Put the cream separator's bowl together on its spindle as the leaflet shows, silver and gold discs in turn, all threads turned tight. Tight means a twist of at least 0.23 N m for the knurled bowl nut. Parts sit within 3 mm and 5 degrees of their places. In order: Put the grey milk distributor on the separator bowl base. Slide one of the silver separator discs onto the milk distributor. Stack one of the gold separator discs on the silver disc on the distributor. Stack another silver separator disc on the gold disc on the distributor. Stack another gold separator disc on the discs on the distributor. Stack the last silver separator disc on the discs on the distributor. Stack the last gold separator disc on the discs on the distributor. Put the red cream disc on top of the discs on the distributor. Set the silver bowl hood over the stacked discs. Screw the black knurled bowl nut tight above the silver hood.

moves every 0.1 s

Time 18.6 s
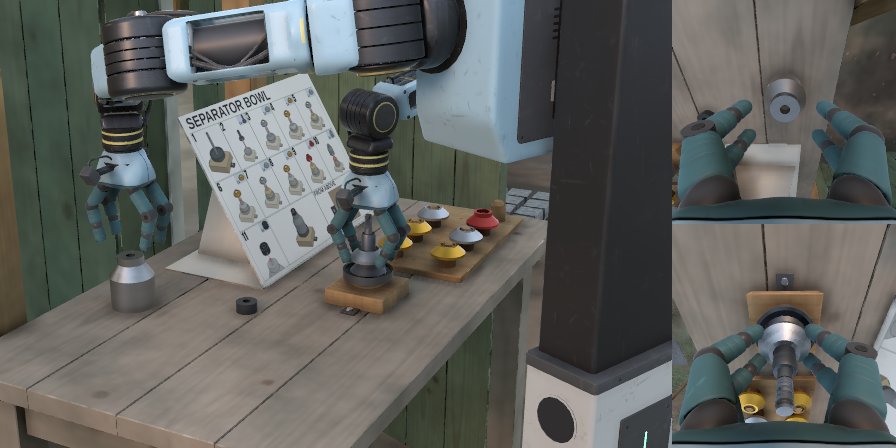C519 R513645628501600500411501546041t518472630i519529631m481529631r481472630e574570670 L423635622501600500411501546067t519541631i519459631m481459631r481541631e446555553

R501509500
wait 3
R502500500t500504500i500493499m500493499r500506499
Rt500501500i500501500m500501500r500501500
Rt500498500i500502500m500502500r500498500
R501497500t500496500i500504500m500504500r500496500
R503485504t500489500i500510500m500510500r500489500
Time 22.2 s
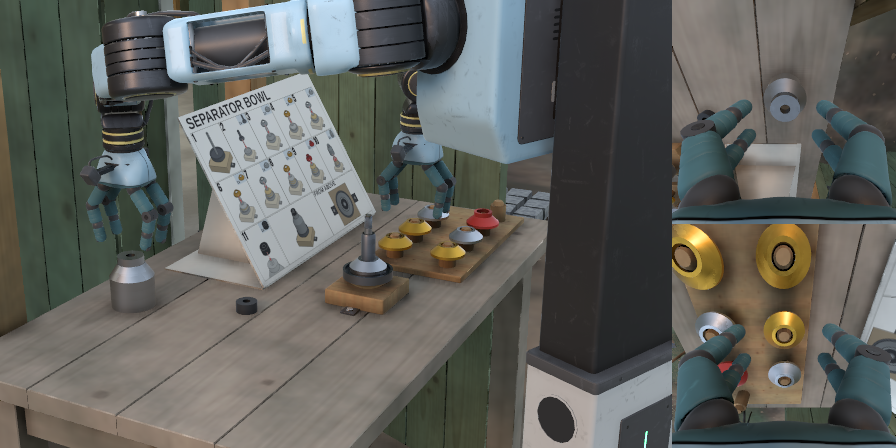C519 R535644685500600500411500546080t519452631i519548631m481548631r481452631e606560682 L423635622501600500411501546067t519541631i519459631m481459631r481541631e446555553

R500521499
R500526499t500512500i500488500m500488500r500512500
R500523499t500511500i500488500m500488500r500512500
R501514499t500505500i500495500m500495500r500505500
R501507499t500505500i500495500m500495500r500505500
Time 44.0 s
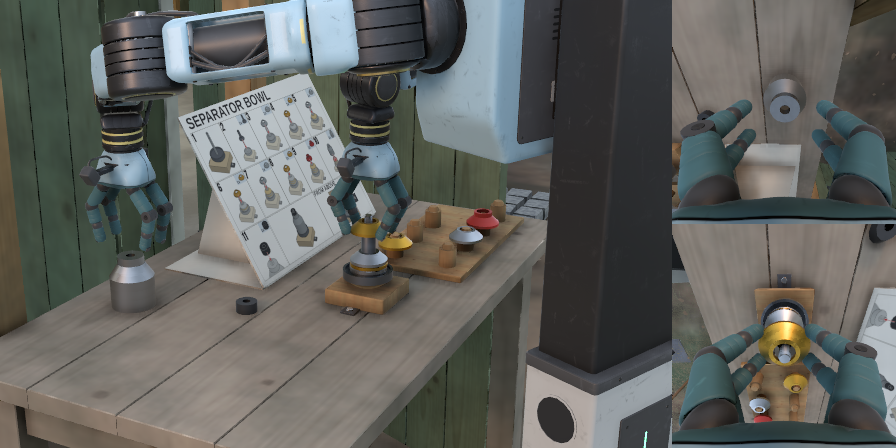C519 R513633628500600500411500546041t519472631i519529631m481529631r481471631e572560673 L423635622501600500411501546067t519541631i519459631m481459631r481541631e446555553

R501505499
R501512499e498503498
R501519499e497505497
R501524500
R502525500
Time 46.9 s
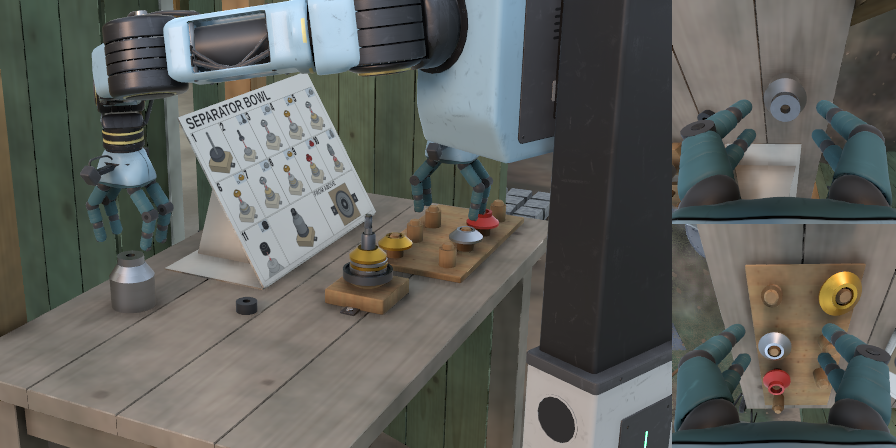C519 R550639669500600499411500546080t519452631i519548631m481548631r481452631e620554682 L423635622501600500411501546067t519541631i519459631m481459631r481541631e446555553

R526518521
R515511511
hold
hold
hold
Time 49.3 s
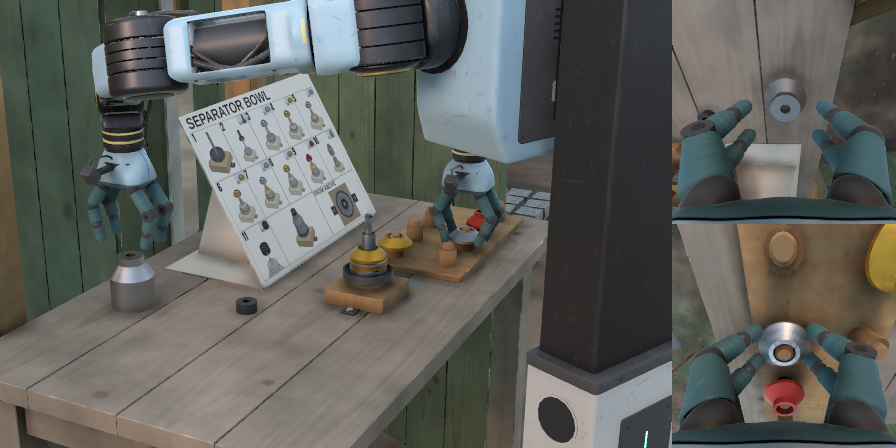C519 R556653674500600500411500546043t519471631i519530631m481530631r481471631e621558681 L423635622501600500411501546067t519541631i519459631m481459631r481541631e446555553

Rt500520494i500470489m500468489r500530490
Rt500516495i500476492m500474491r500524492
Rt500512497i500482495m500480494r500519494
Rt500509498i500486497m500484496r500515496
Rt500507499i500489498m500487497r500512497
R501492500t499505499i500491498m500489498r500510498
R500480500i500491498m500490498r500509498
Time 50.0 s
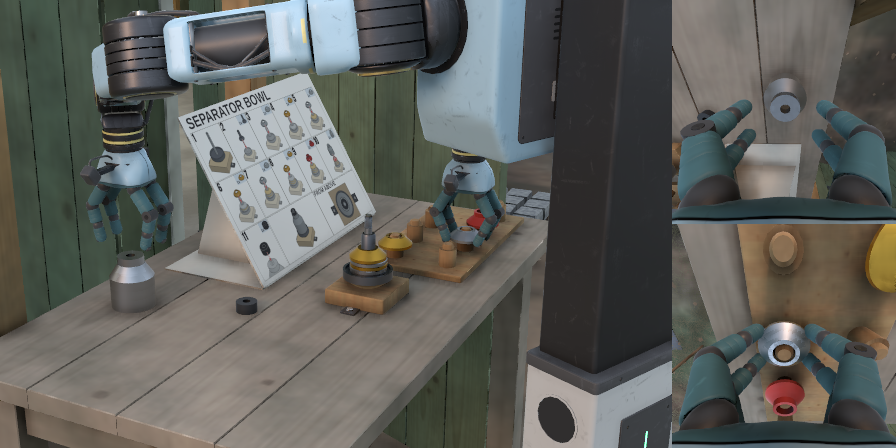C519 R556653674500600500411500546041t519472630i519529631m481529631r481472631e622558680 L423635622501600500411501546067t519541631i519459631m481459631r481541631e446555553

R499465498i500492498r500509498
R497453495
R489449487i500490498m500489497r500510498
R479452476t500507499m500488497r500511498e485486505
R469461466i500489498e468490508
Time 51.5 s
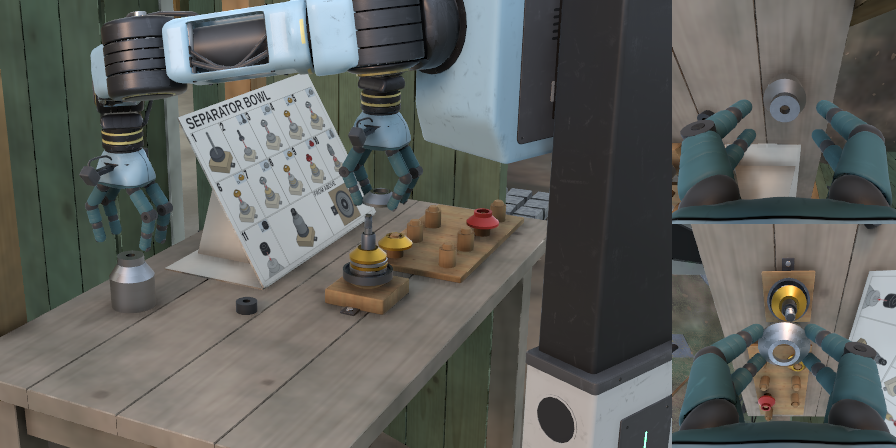C519 R516624632501600500411501546041t519472631i519529631m481529631r481471631e576553676 L423635622501600500411501546067t519541631i519459631m481459631r481541631e446555553

R488530485e483517488
R497526495
R501516500
hold
hold
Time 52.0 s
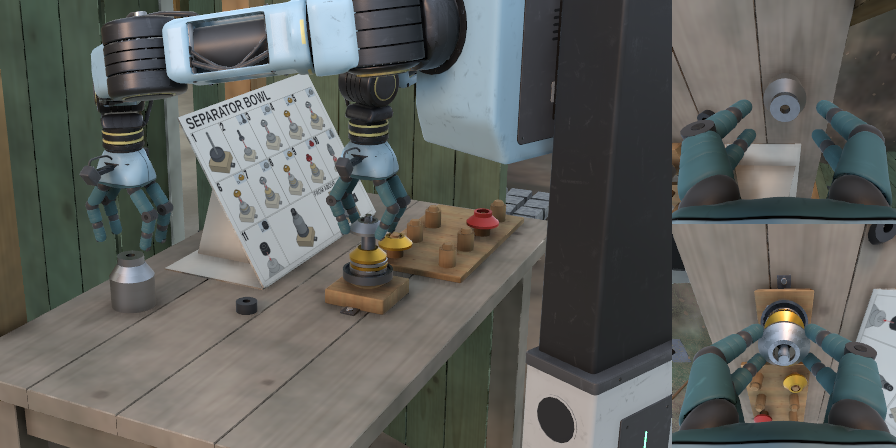C519 R513633628501600500411501546041t519472631i519529631m481529631r481471631e571558673 L423635622501600500411501546067t519541631i519459631m481459631r481541631e446555553

hold
hold
R502500500
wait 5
R502500500
hold
hold
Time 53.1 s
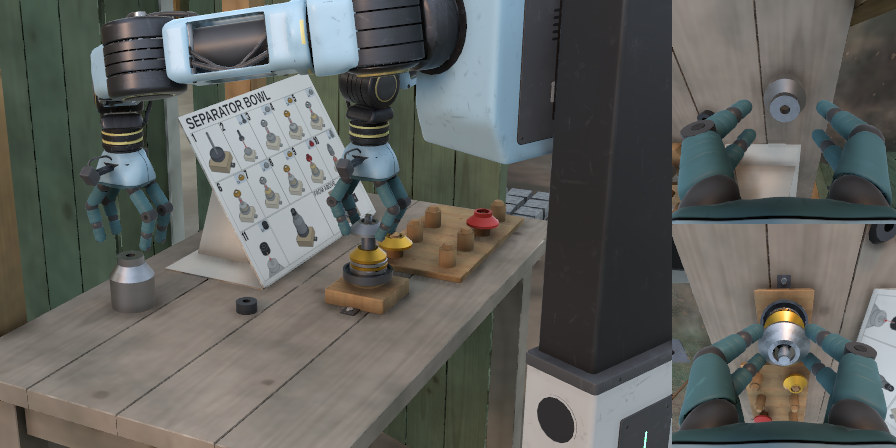C519 R513633628500600500411500546041t519472631i519529631m481529631r481471631e571558673 L423635622501600500411501546067t519541631i519459631m481459631r481541631e446555553

R502508500
R502516500
R502523500
R501524500
R501517500
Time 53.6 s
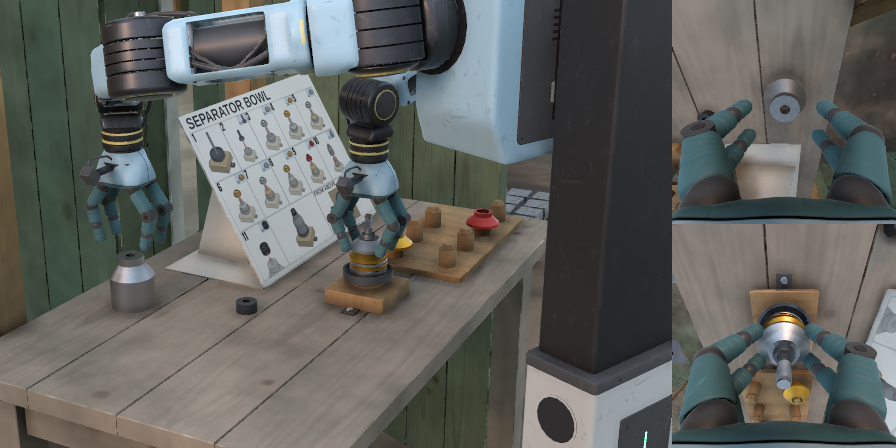C519 R513641628501600500411501546041t519472631i519529631m481529631r481471631e571562672 L423635622501600500411501546067t519541631i519459631m481459631r481541631e446555553

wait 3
Rt499506499i501492498m501490498r501510498
Ri501492498m501490498r501510498
R502500500t500503499i501496499m501495499r501505499
Rt501500500i500500501m500499500r500499500
Rt500498500i500502500m500502500r500498500
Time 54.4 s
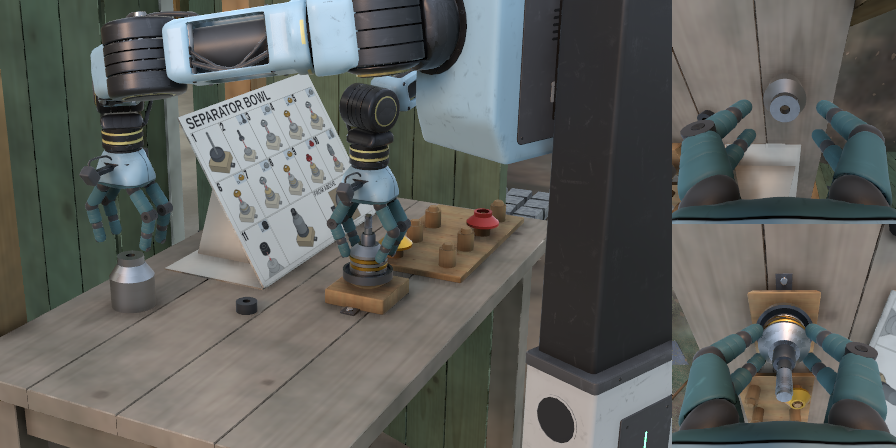C519 R513642628500600500411500546043t519471631i519530631m481530631r481470631e571563672 L423635622501600500411501546067t519541631i519459631m481459631r481541631e446555553

Rt500496500i500504500m500504500r500496500
R503491502t500489500i500510500m500510500r500490500
R505477507t500480500i500518500m500519500r500481500
R511469519t500485500i500515500m500515500r500485500
R519470535e530478520
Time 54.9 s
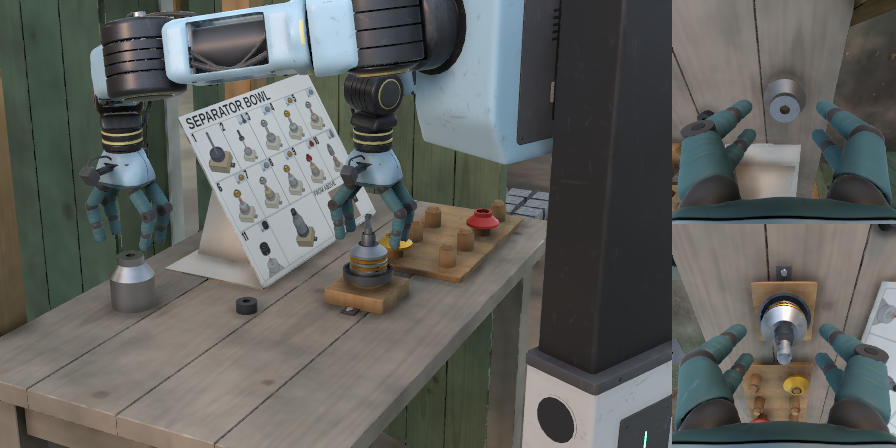C519 R515635632500600500411500546078t519452631i519546631m481546631r481454631e574560674 L423635622501600500411501546067t519541631i519459631m481459631r481541631e446555553

R524481549e539481521
R524494558i500501500m500501500e542487518
R521509560e539496513
R517521558e531502508
R513528552
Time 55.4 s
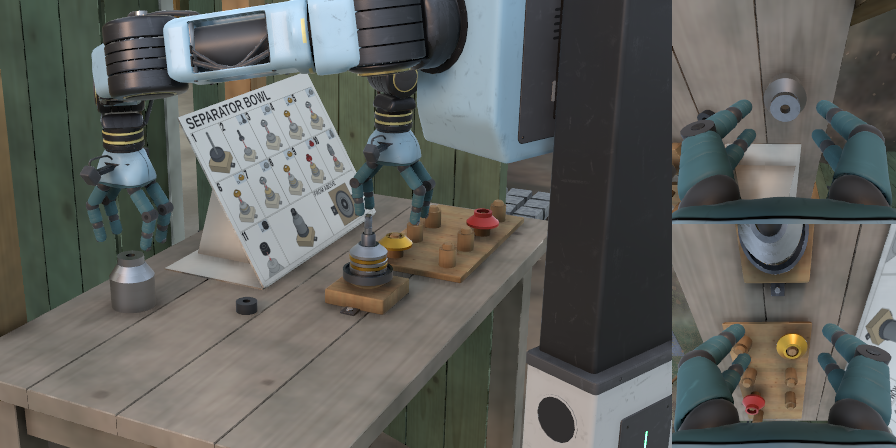C519 R524636656500600499411500546080t519452631i519548631m481548631r481452631e590555681 L423635622501600500411501546067t519541631i519459631m481459631r481541631e446555553

R510529543
R507523530
R505513516
R503505506
hold
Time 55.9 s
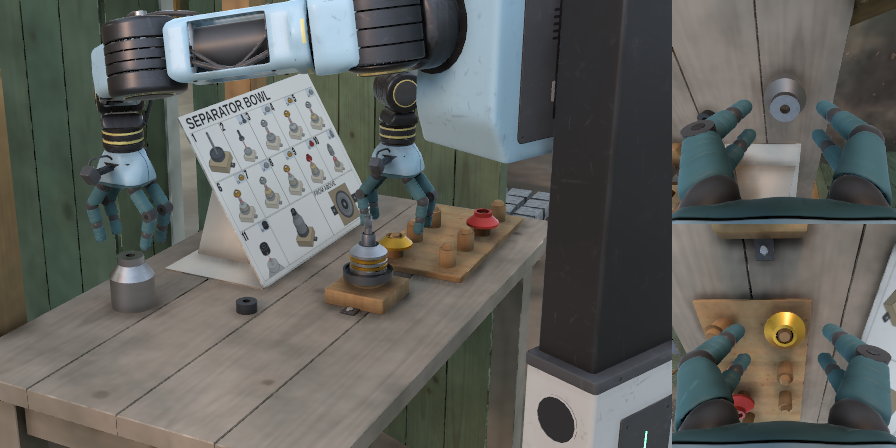C519 R526644666500600500411501546080t519452631i519548631m481548631r481452631e594558681 L423635622501600500411501546067t519541631i519459631m481459631r481541631e446555553

hold
hold
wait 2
R500510499t499513500i500489500m500488500r500513500
R500520500
R500525500t500513500i500489500m500489500r500512500
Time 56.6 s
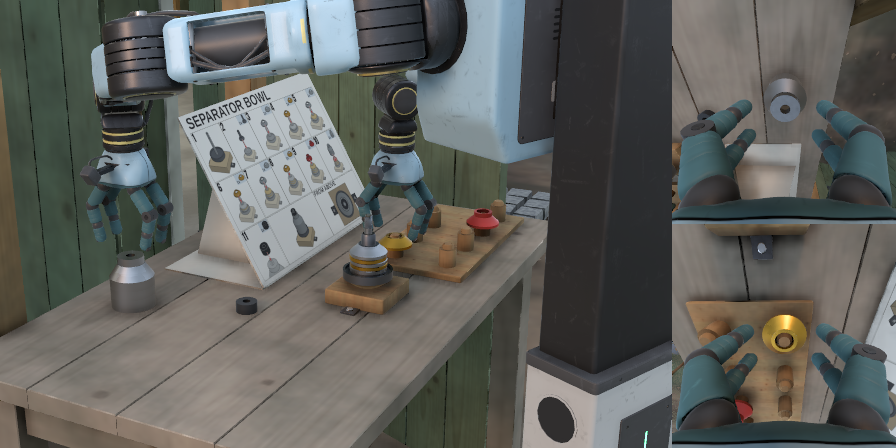C519 R525648666501600500411501546061t518463631i519540631m481539631r481462631e593560681 L423635622501600500411501546067t519541631i519459631m481459631r481541631e446555553

R500523500t500511500i500488500m500488500r500512500
R501515499t500505500i500490500m500494500r500505500
Rt500505500i500495500m500495500r500505500
Rt500501500r500502500
Rt500509498i500487497m500485497r500515497
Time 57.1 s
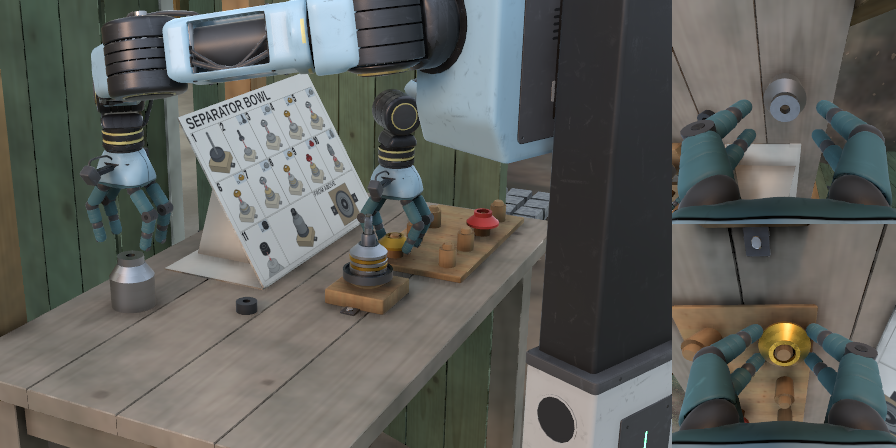C519 R525653666500600500411500546044t519471631i519531631m481531631r481470631e592563680 L423635622501600500411501546067t519541631i519459631m481459631r481541631e446555553

Rt500516495i500475492m500474492r500526492
Rt500518495i500473491m500472491r500527491
Rt500513497i500479494m500478494r500522494
R501499500t500510498i500483495m500482495r500517495
Rt500508499i500487497m500485497r500514497
Rt500506499i500489497m500488497r500512497
R501492500t499505499i500491498m500490498r500510498
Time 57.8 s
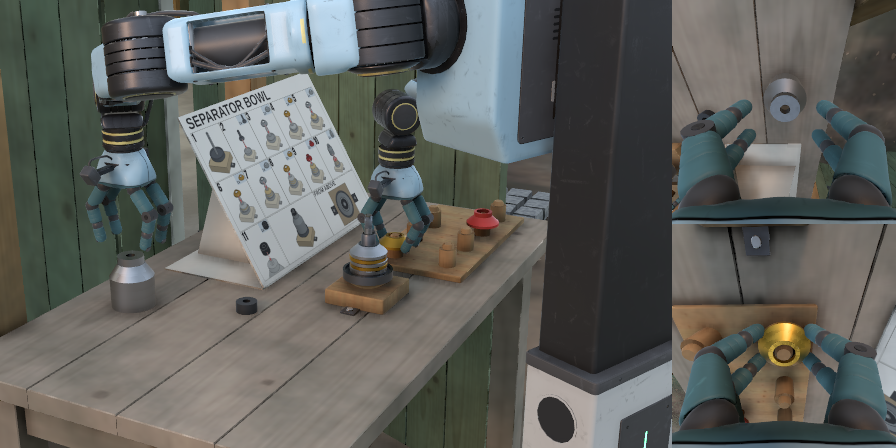C519 R525653666500600500411500546040t519473630i519528631m481529631r481471631e592563680 L423635622501600500411501546067t519541631i519459631m481459631r481541631e446555553

R501480500i500492498m500491498r500509498
R500465498t499505499e504483505
R499451494e505476506
R496445485i500490498m500489498r500510498e501474505
R492446472e492478502
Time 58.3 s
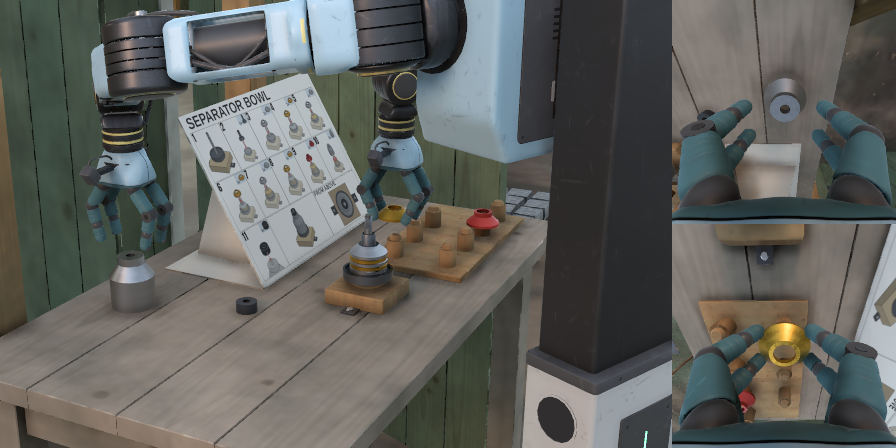C519 R525638665500600500411500546040t518472630i519529631m481530631r481471631e594556682 L423635622501600500411501546067t519541631i519459631m481459631r481541631e446555553

R488453458e483483499
R485462447e472488495
R482473440e464494491
R481483437e457498486
R482496439e457504483
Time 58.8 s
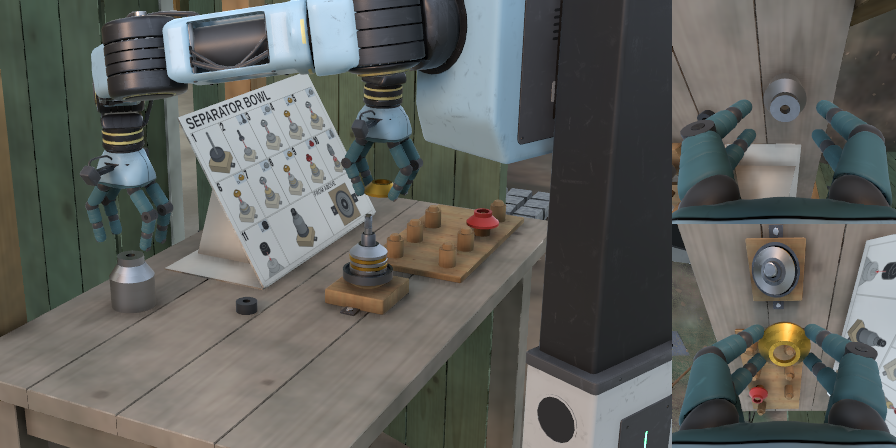C519 R518623643500600500411500546040t518472630i519529631m481530631r481471631e582551680 L423635622501600500411501546067t519541631i519459631m481459631r481541631e446555553

R485512447e462510482
R490524462
R496530479
R500526492
R502516498
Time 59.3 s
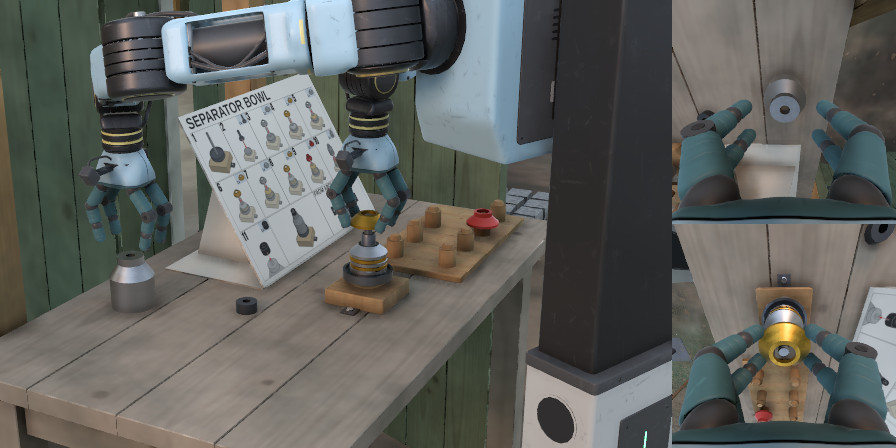C519 R513631628501600500411501546040t518472630i519529631m481530631r481471631e571556673 L423635622501600500411501546067t519541631i519459631m481459631r481541631e446555553

hold
R501501500
hold
hold
hold
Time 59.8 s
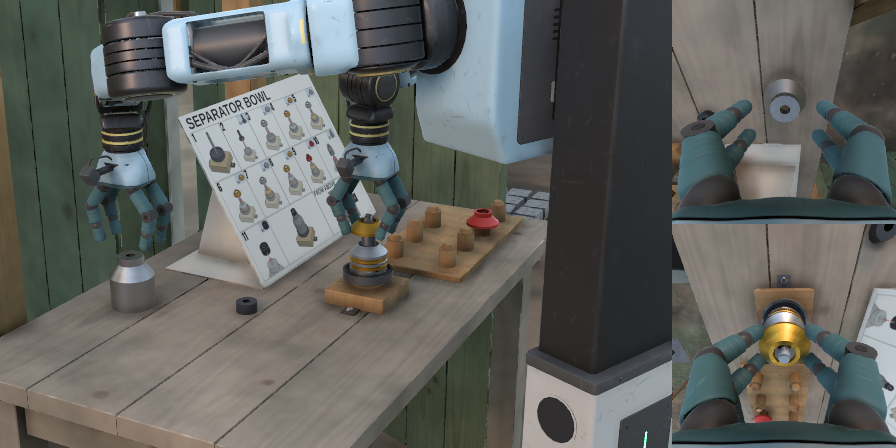C519 R513633628500600500411500546040t518472630i519529631m481530631r481471631e571557673 L423635622501600500411501546067t519541631i519459631m481459631r481541631e446555553

hold
R501502499
R501504498
R501509498
R501514499
R501517500
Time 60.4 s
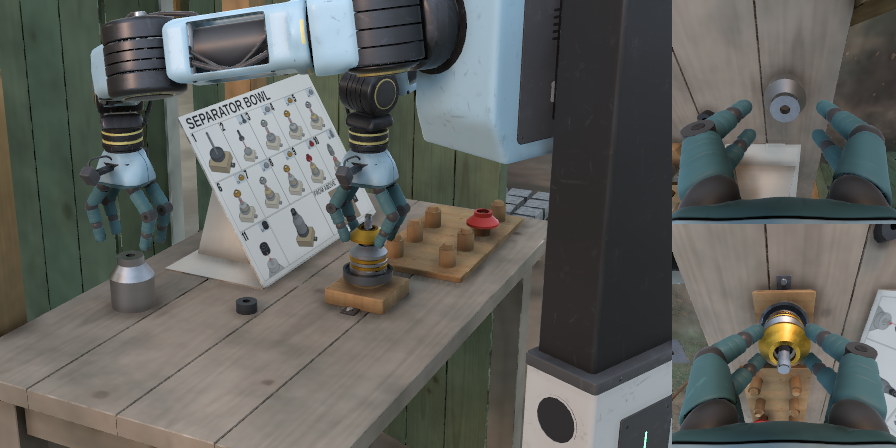C519 R513637628501600500411501546040t518472630i519529631m481530631r481471631e570559673 L423635622501600500411501546067t519541631i519459631m481459631r481541631e446555553

R502517500
R501512500
hold
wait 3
R502500500t500503499i500495499m500494499r500505499
R502501500t501500500i500501500m500501500r500501500
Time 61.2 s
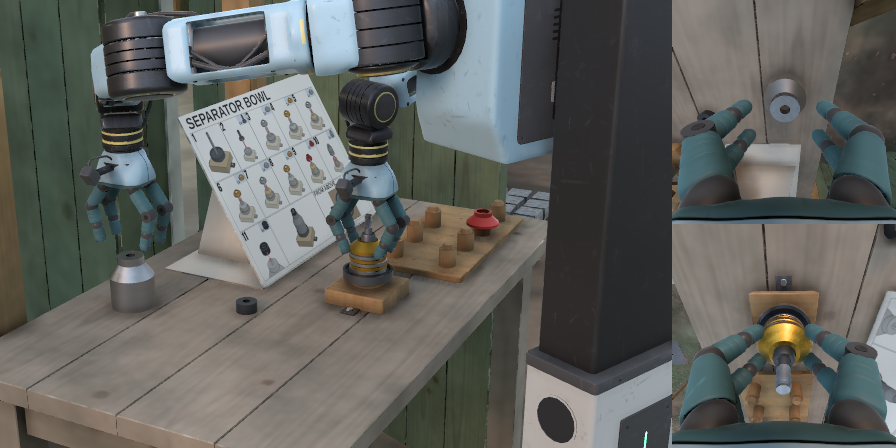C519 R513641628500600500411500546041t518472630i519529631m481530631r481471631e570561672 L423635622501600500411501546067t519541631i519459631m481459631r481541631e446555553

R502500500t500498500i500502500m500502500r500498500
R502497500t500496500i500504500m500504500r500496500
R503485504t499489500i500510500m500510500r500489500
R506473510t500480500i500519500m500518500r500481500
R514469525t500485500i500515500m500514500r500485500e521479516
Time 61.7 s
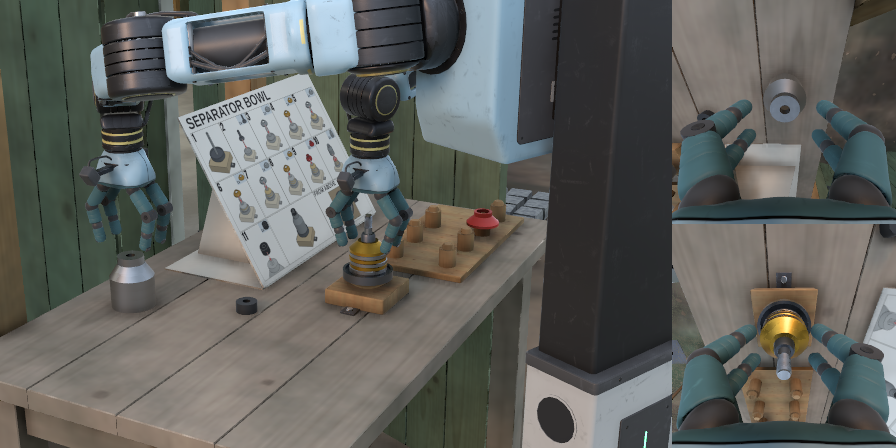C519 R513637629500600500411500546062t518460631i519539631m481540631r481461631e572559673 L423635622501600500411501546067t519541631i519459631m481459631r481541631e446555553

R522473539t500491500e534477521
R530482549i500503500
R535490552m500501500
R540499551
R543505550
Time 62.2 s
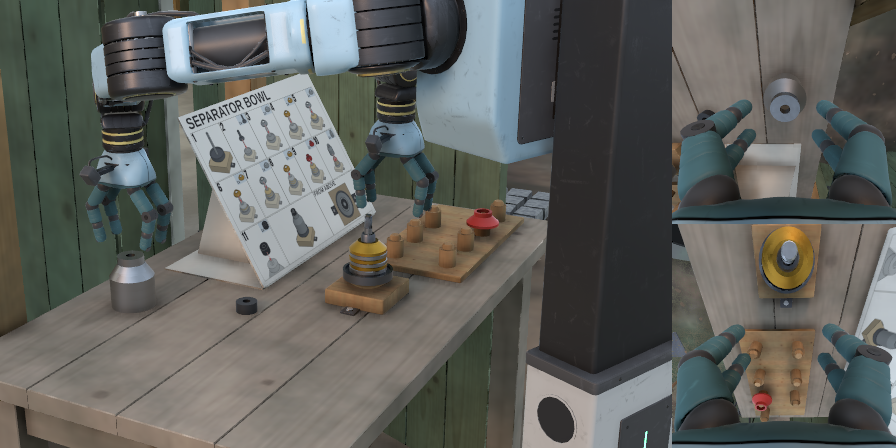C519 R525629649500600500411500546080t519452631i519548631m481548631r481452631e591552682 L423635622501600500411501546067t519541631i519459631m481459631r481541631e446555553

R545508548
R545509548e553495503
R545510547e549496499
R545510548e548496496
R545511547e545496494
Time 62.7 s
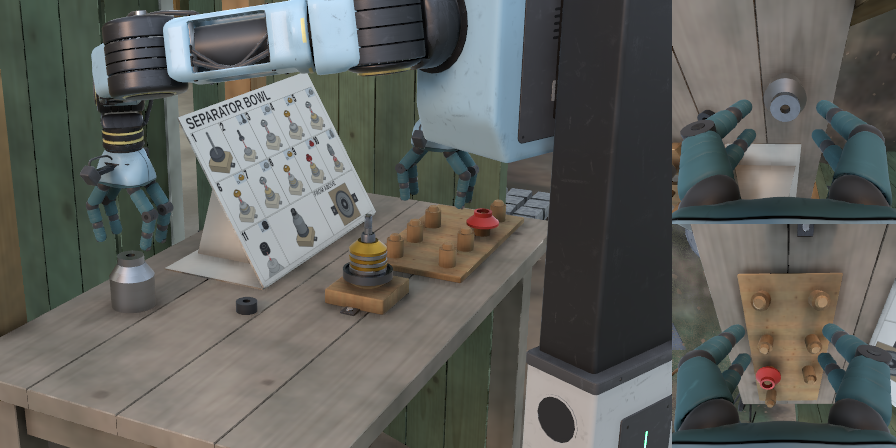C519 R544633670500600499411500546080t519452631i519548631m481548631r481452631e615551683 L423635622501600500411501546067t519541631i519459631m481459631r481541631e446555553

R545511547 Le500498504
R543514545
R541517543
R535520536
R528519529
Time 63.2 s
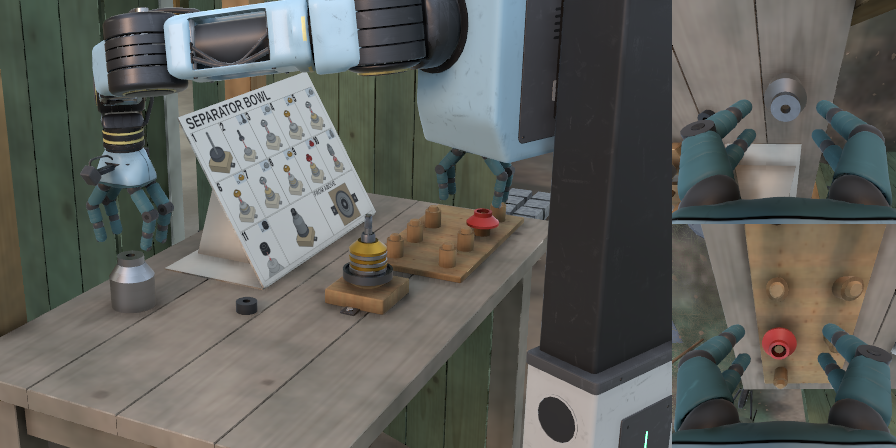C519 R562640689500600499411500546080t519452631i519548631m481548631r481452631e630550679 L423635622501600500411501546067t519541631i519459631m481459631r481541631e446554553

R517513517
R508507508
hold
R501500499
hold
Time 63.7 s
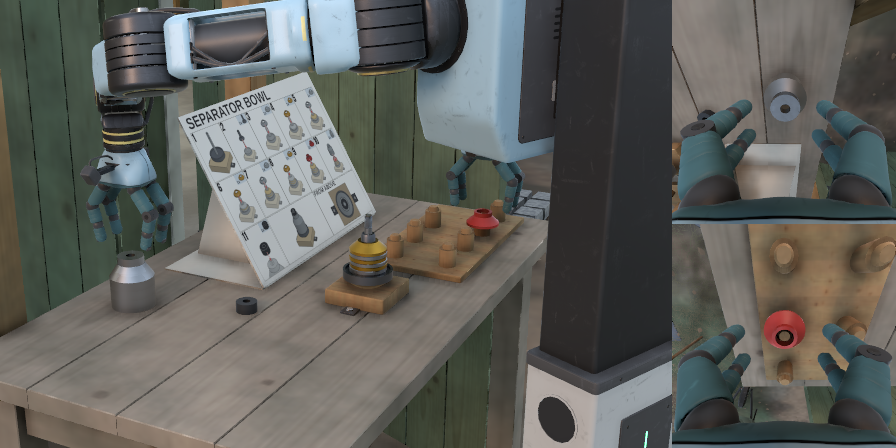C519 R566644694500600500411500546080t519452631i519548631m481548631r481452631e631551678 L423635622501600500411501546067t519541631i519459631m481459631r481541631e446554553

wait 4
R500499499
R499499499
hold
hold
hold
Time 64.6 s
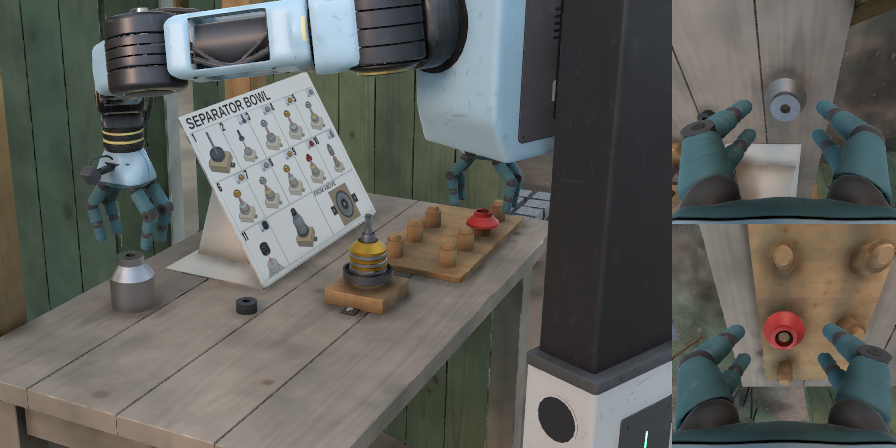C519 R566644693500600500411500546080t519452631i519548631m481548631r481452631e631551678 L423635622501600500411501546067t519541631i519459631m481459631r481541631e446554553

R500510499t500507500i500494500m500494500r500506500
R500520499t500513500i500488500m500488500r500512500
R500525499t500513500i500488500m500488500r500512500
R501523499t500513500i500488500m500488500r500512500
R501515499t500505500i500489500m500489500r500511500
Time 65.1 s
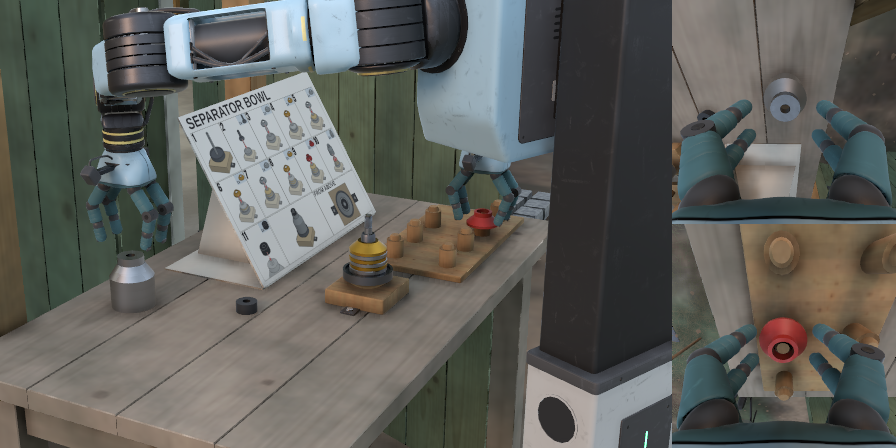C519 R566651693501600500411501546054t519466631i519536631m481536631r481464631e628554679 L423635622501600500411501546067t519541631i519459631m481459631r481541631e446554553

Rt500505500i500495500m500495500r500505500
Rt500504500i500495500m500495500r500505500
Rt500510498i500487497m500486497r500514497
Rt500518495i500473491m500472491r500527491
Rt500520493i500469488m500468488r500531488
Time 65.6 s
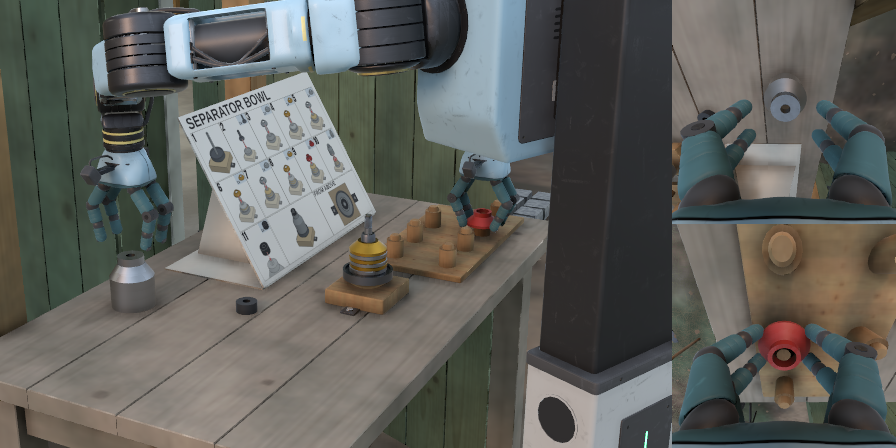C519 R566653693500600500411500546040t519472630i519529631m481529631r481472631e628555679 L423635622501600500411501546067t519541631i519459631m481459631r481541631e446554553

Rt500515496i500475492m500475492r500524492
Rt500512497i500480494m500480494r500519494
Rt500509498i500483496m500483495r500516496
Rt499508499i500486497m500485496r500514497
R500493499t499506499i500488497m500487497r500512497
R500481499m500488497r500511497
R499467498i500489498r500511498
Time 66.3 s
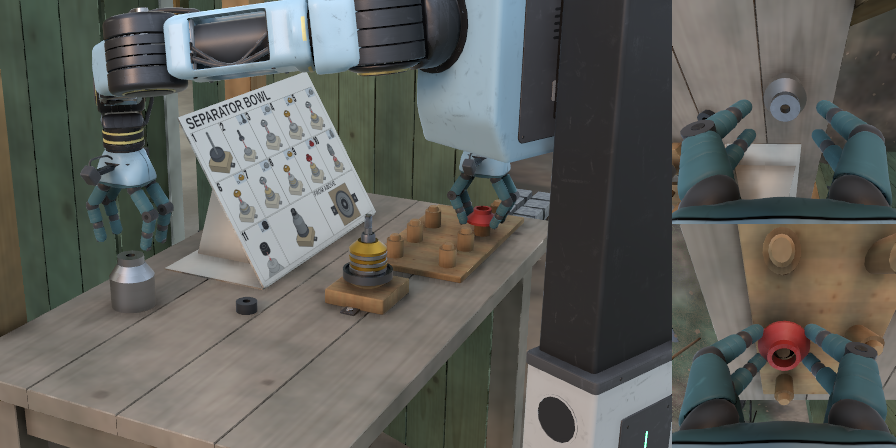C519 R566651693500600500411500546041t519472630i519529631m481528631r481471631e629554679 L423635622501600500411501546067t519541631i519459631m481459631r481541631e446554553

R498454495
R491450488i500488497r500512497
R482453476
R471463464e484490507
R464475456e474494510
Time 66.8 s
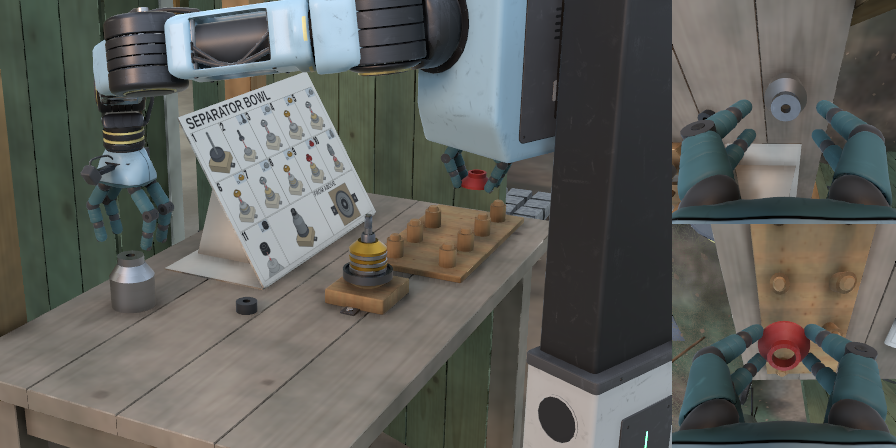C519 R560632687500600500411500546041t519472630i519529631m481529631r481471631e631549679 L423635622501600500411501546067t519541631i519459631m481459631r481541631e446554553

R461484451e463497512
R460488449e458499511
R461490449e454499510
R461490448
R461490449
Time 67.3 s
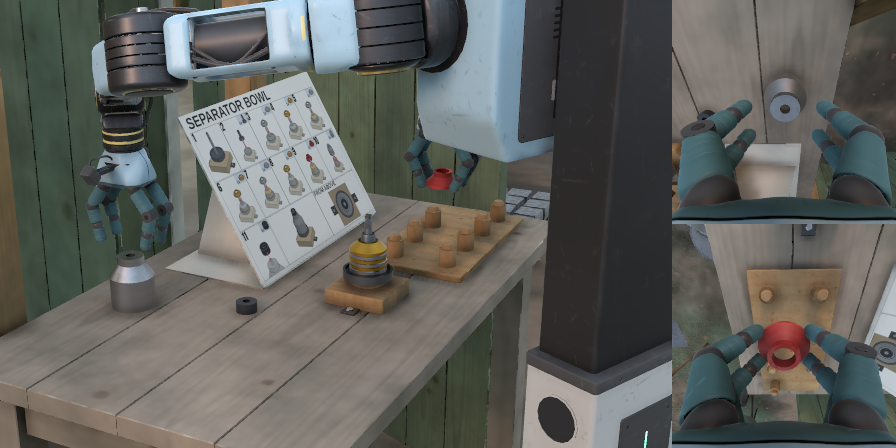C519 R543626666501600500411501546041t519472630i519529631m481529631r481471631e613548683 L423635622501600500411501546067t519541631i519459631m481459631r481541631e446555553

R460489449
R460490448
R460491448e441500492
R461493449
R461495449
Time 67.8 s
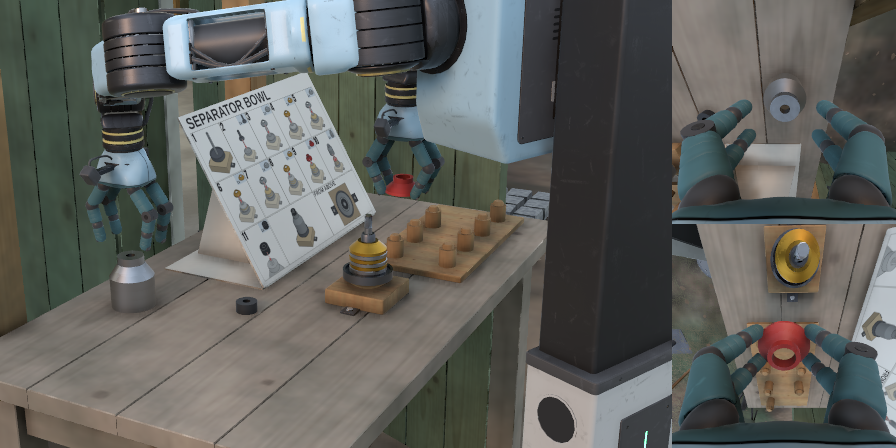C519 R525622644501600500411501546041t519472630i519529631m481529631r481471631e588548681 L423635622501600500411501546067t519541631i519459631m481459631r481541631e446554553

R464503452
R469514459
R479523472
R489529485
R497525495
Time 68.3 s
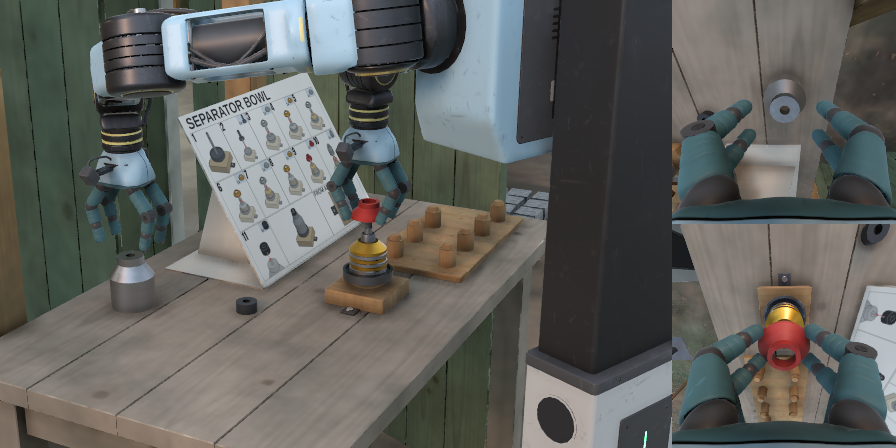C519 R513629628501600500411501546041t519472630i519529631m481529631r481471631e571554673 L423635622501600500411501546067t519541631i519459631m481459631r481541631e446554553

R501515500
hold
hold
hold
hold
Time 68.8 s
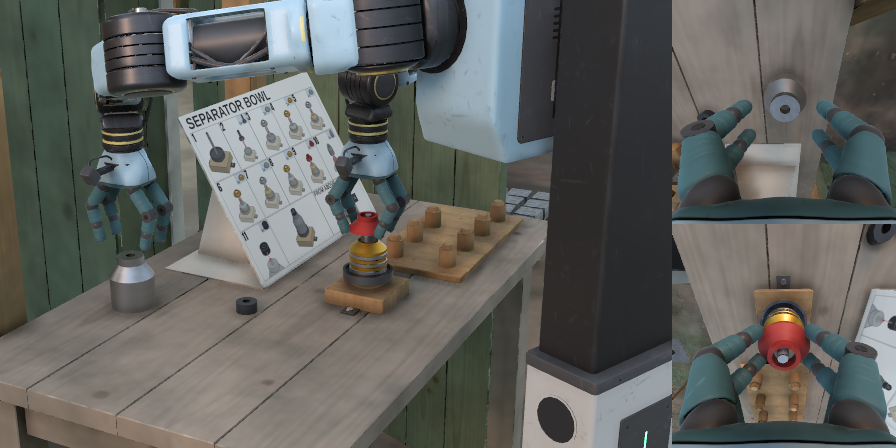C519 R512632628501600500411500546041t519472630i519529631m481529631r481471631e570556673 L423635622501600500411501546067t519541631i519459631m481459631r481541631e446554553

R502500500
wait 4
R502500500
hold
hold
R502506501 L501509500t500488500i500512500m500512500r500488500
R502512501 L500519500
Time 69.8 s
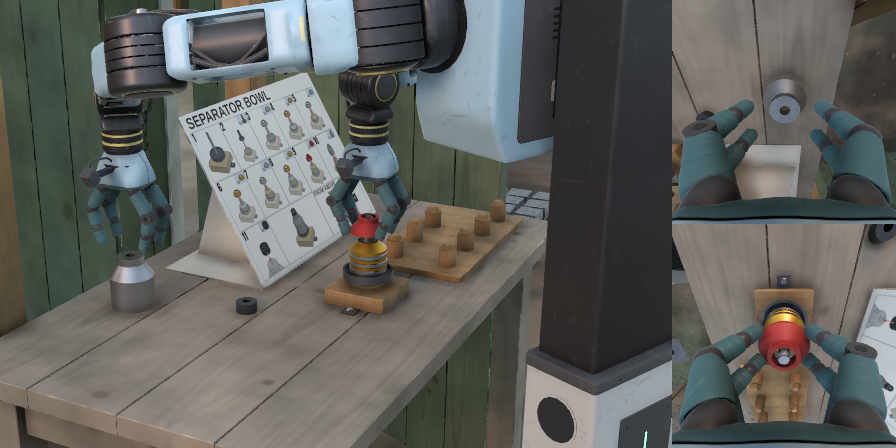C519 R513634628500600500411500546041t519472630i519529631m481529631r481471631e571557673 L423636622501600500411501546056t519536631i519464631m481464631r481537631e446555553

R502517500e498505498 L500524500t500488500i500512500m500512500r500488500
R502517500 L501521499t500488500i500512500m500512500r500488500
R502512499 L501513499t500487500i500512500m500512500r500488500
Lt500487500i500512500m500512500r500488500
Lt500494500i500506500m500507500r500493500
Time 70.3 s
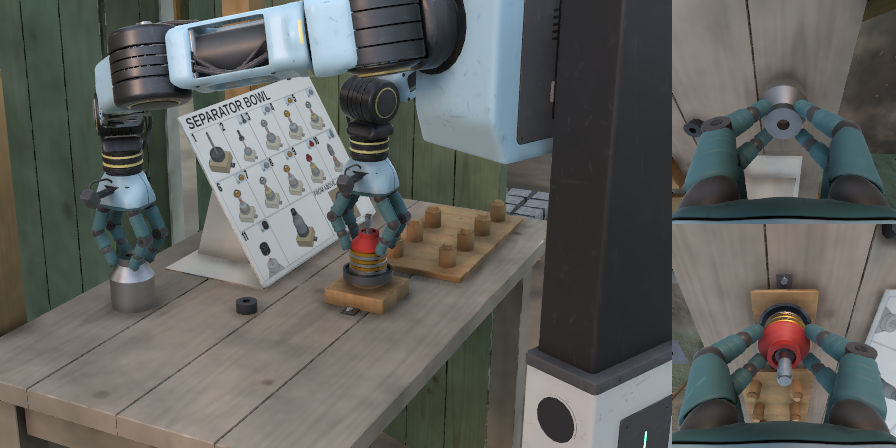C519 R513639628501600500411501546041t519472630i519529631m481529631r481472631e570559672 L422643622501600500411501546020t519517632i519481631m481481631r481519631e447558555

Li500506500m500505500r500495500
Lt500495498i500507498m500506498r500494498
Lt500486494i500519492m500518492r500482492
Lt500482492i500524489m500524489r500477489
Lt500487495i500517492m500517493r500484493
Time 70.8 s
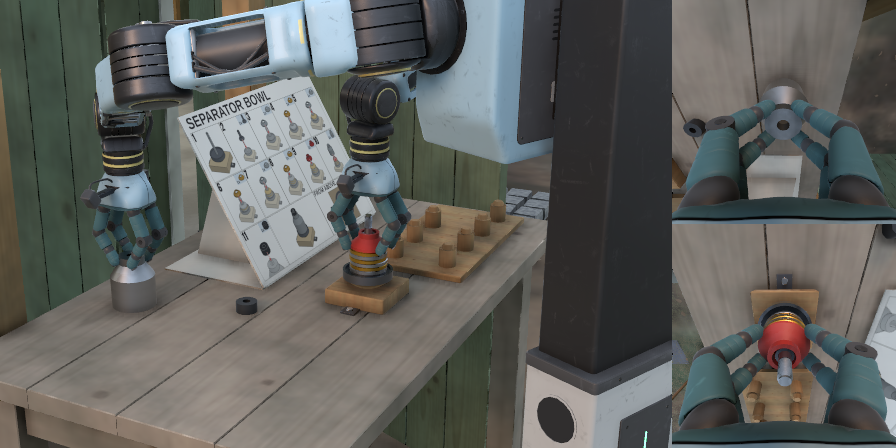C519 R513639628500600500411500546041t519472630i519529631m481529631r481472631e570559672 L422643622501600500411501546015t519514630i519484631m481484631r481515630e447558555

Li500517493r500485494
Lt499489496
Lr500486494
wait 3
Li500516493m500516493
L501500499
hold
hold
R501500500t500504500i500494499m500493499r500506499 L501486499t499487495i500520491m500520491r500483492
Rt500499500i500499500m500499500r500499500 L502472499t499485494i500522489m500522490r500480491
Rt500498500i500502500m500502500r500498500 L506454500t499489496i500516493m500516493r500486494
R502497501t500496500i500504500m500504500r500496500 L513445500i500517493m500517493r500485494
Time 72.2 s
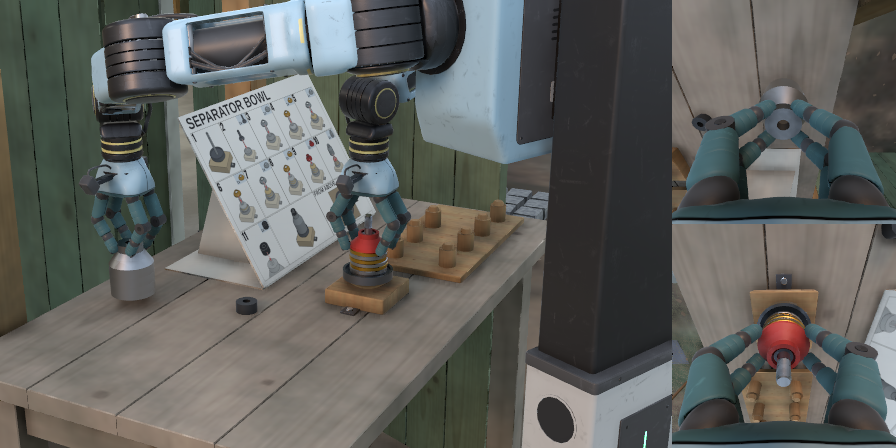C519 R513639628501600500411501546044t519470631i519529631m481530631r481470631e570559672 L423636622501600500411501546015t519514630i519484631m481484631r481515630e446555553

R504484505t500492500i500508500m500509500r500493500 L528445502t499487495i500519492m500519492r500483493
R508471512t500492500i500509500m500509500r500492500 L544453503t499485494i500522490m500522490r500481491
R516468527t500495500i500506500m500506500r500495500 L558465503i500523489r500480490
R523472542m500502500 L566473504
R529477552 L569478505r501480491
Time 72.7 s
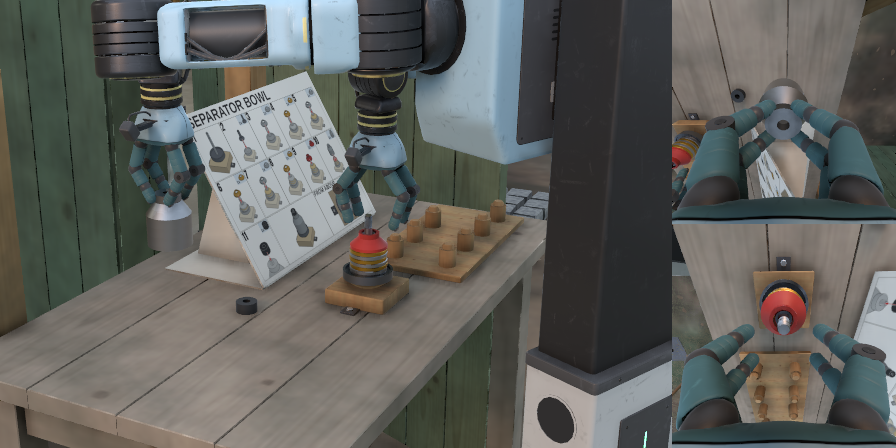C519 R517630636500600500411500546060t519462631i519538631m481538631r481462631e578553678 L440617623500600501411500546014t519514631i519484631m481484631r481515630e444548548

R531480557e550482518 L570481505e500490510
R532480558e551482514 L570482504e501491515
R531479559e550484510 L570482503
R531479557e547486506 L570482503
R529480555 L570482504
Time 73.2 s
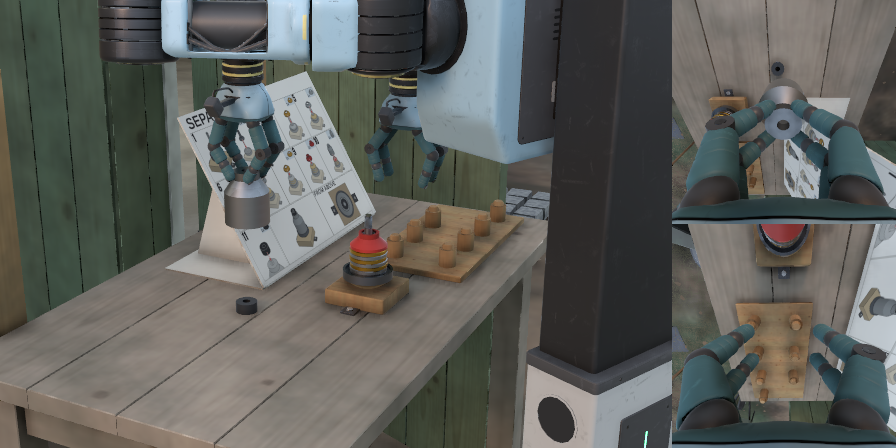C519 R530621661500600499411500546060t519462631i519538631m481538631r481462631e601546684 L470610625500600501411500546014t519514631i519484631m481484631r481515630e445545553

R526482549 L570482504
R522485541 L571484504
R514491525 L571488504500500500500
R507495512 L570494504
L562506503i501522489r501481491
